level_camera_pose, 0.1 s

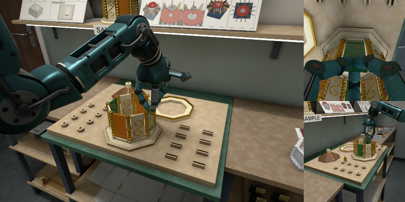R -6 302 506, -7 100 6, -78 -1 -63, 3, tips 0 -9 152, 6 4 152, -11 6 153. Base. Camera 1242, -1 49 87, 100 1 0
R499576377493600506422499437003t500500500i500500500m500500500 B500500500

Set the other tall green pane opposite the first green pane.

R499577376493600506422499437000t500504498i493496496m510495495
